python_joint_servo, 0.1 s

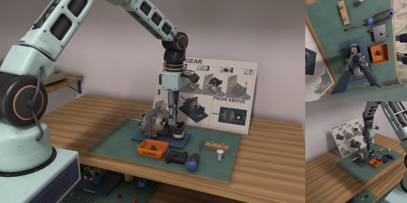R joints 13 41 -16 89 13 52 60, 531 -230 104, -1 -1 -100, -100 7 1, 12. Torso joints 399. Base. Camera -453 -464 533, 90 29 -34, 30 -95 0
arm.servo_j([0.229, 0.722, -0.287, 1.545, 0.229, 0.913, 1.052])
arm.gripper.move(0.012)
torso.move(0.399)
base.move(0.000, 0.000, 0.000)

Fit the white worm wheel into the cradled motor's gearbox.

arm.servo_j([0.229, 0.723, -0.287, 1.545, 0.229, 0.910, 1.051])
arm.gripper.move(0.005)
